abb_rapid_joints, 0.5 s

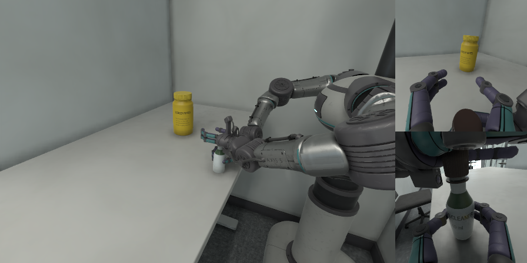R joints 85 -15 53 66 -61 28 76, 356 237 40, 31 94 -14, 95 -32 0, 26, tips 0 -19 95, 8 18 97, -8 19 96. L joints 112 78 39 118 -85 27 77, 396 214 111, 83 -55 -3, -55 -83 0, 39, tips 0 26 96, 8 -25 97, -8 -24 97. Torso joints 188. Camera 206 709 336, 39 -83 -39, -90 -43 2
T_ROB_R: MoveAbsJ [85.2,-15.2,52.8,66.2,-61.4,27.7,75.8], vmax, fine, tool0;
T_ROB_R: g_MoveTo 26.1;
T_ROB_R: Set_thumb [0.0,-19.0,95.2];
T_ROB_R: Set_index [7.6,18.2,96.8];
T_ROB_R: Set_middle [-7.6,18.5,96.4];
T_ROB_L: MoveAbsJ [111.6,77.6,39.2,117.5,-85.0,27.0,76.7], vmax, fine, tool0;
T_ROB_L: g_MoveTo 39.4;
T_ROB_L: Set_thumb [0.0,26.3,96.2];
T_ROB_L: Set_index [7.6,-24.5,96.7];
T_ROB_L: Set_middle [-7.6,-24.4,96.5];
Set_torso [188.4];

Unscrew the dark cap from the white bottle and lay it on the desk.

T_ROB_R: MoveAbsJ [85.1,-15.3,52.8,66.1,-61.6,27.8,75.9], vmax, fine, tool0;
T_ROB_R: g_MoveTo 11.2;
T_ROB_R: Set_thumb [0.0,12.7,74.5];
T_ROB_R: Set_index [7.6,-9.2,83.1];
T_ROB_R: Set_middle [-7.6,-10.6,82.4];
T_ROB_L: MoveAbsJ [108.7,74.6,38.5,115.3,-85.1,31.0,76.9], vmax, fine, tool0;
T_ROB_L: g_MoveTo 38.7;
T_ROB_L: Set_thumb [0.0,23.0,97.1];
T_ROB_L: Set_index [7.6,-24.6,97.6];
T_ROB_L: Set_middle [-7.6,-25.2,97.5];
